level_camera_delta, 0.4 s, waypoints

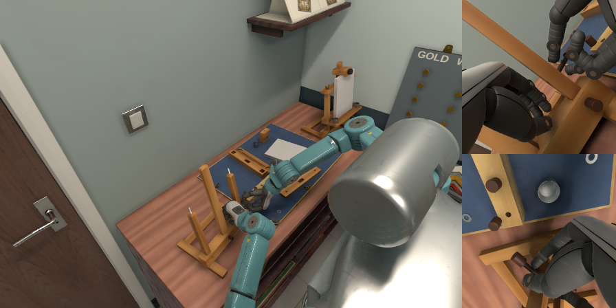R -4 809 681, -96 28 8, 26 94 -23, 4, tips 15 33 124, 16 61 125, 6 44 74. L -49 829 619, -30 92 24, 49 37 -79, 4, tips 15 -39 122, 23 -58 125, 6 -58 125. Base. Camera 1696, -4 64 77, 100 6 0

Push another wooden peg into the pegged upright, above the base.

R499501504500500500499t500500500i500500500m500500500 L502514496498501500530t503530504i501500500m500500501 B499500500
